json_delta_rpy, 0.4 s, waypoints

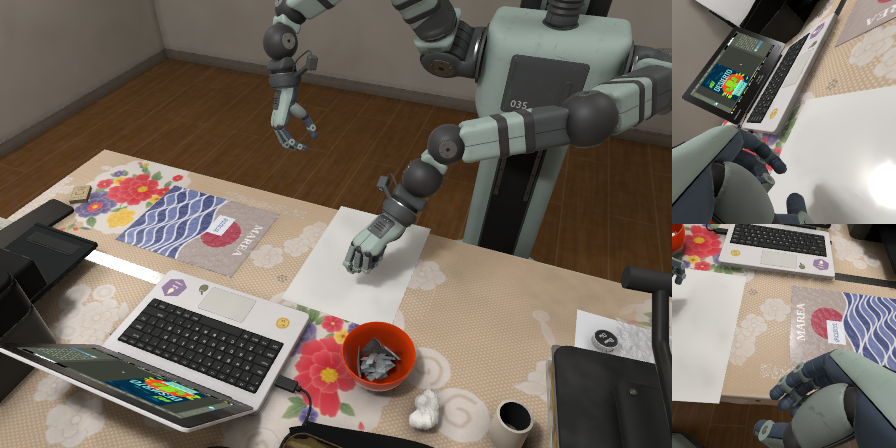R 342 -436 148, -18 59 -79, 79 -39 -47, 20, tips 13 23 105, 18 56 105, 3 55 105, -10 56 102. L 549 -230 34, 15 -8 -99, -88 45 -17, 13, tips 14 -21 91, 14 -57 92, 6 -37 62, -9 -34 55. Camera 1140 -26 696, -69 -30 -66, -39 92 -1

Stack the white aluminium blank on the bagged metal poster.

{"right": {"position": {"x": 0.0, "y": -0.1, "z": -0.1}, "thumb": {"thumb_x": 0.1, "thumb_y": 0.5, "thumb_z": 0.6}, "index": {"index_x": 0.0, "index_y": 0.0, "index_z": -0.1}, "middle": {"middle_x": 0.0, "middle_y": -0.3, "middle_z": -0.3}, "ring": {"ring_x": 0.0, "ring_y": -0.1, "ring_z": 0.0}}, "left": {"position": {"x": 0.1, "y": 0.0, "z": 0.0}, "grip": 0.20, "thumb": {"thumb_x": 40.8, "thumb_y": -36.3, "thumb_z": -9.2}, "index": {"index_x": 1.8, "index_y": -47.4, "index_z": -0.2}, "middle": {"middle_x": -2.6, "middle_y": -43.7, "middle_z": 38.9}, "ring": {"ring_x": -2.5, "ring_y": -24.3, "ring_z": 37.1}}}
